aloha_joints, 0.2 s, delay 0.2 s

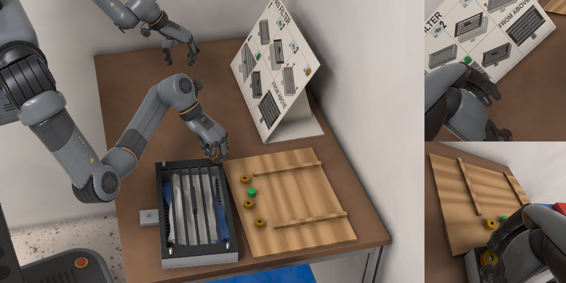R joints 13 24 -36 104 -10 -104 95, 521 -222 72, 1 1 -100, 50 -87 0, 22, tips 17 24 123, 25 64 125, 6 61 126, -14 43 56. L joints 66 69 -88 118 40 -47 67, 573 130 155, -1 2 -100, -95 32 2, 46, tips 17 -16 124, 26 -78 125, 6 -78 125, -15 -78 121. Torso joints 758. Base. Camera -52 -1448 1307, 32 68 -66, 90 -43 -1
[1.160, 1.196, -1.533, 2.056, 0.694, -0.820, 1.174, 0.48, 0.017, -0.016, 0.124, 0.026, -0.078, 0.125, 0.006, -0.078, 0.125, -0.015, -0.078, 0.121, 0.231, 0.418, -0.627, 1.812, -0.176, -1.823, 1.664, 0.23, 0.017, 0.024, 0.123, 0.025, 0.064, 0.125, 0.006, 0.061, 0.126, -0.014, 0.043, 0.056, 0.758, 0.000, 0.000, 0.000]

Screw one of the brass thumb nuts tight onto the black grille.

[1.160, 1.196, -1.533, 2.056, 0.693, -0.820, 1.174, 0.48, 0.017, -0.015, 0.124, 0.026, -0.078, 0.125, 0.006, -0.079, 0.124, -0.015, -0.079, 0.121, 0.178, 0.533, -0.644, 1.921, -0.106, -1.634, 1.450, 0.38, 0.017, 0.021, 0.123, 0.026, 0.072, 0.124, 0.006, 0.075, 0.123, -0.013, 0.040, 0.063, 0.758, 0.000, 0.000, 0.000]
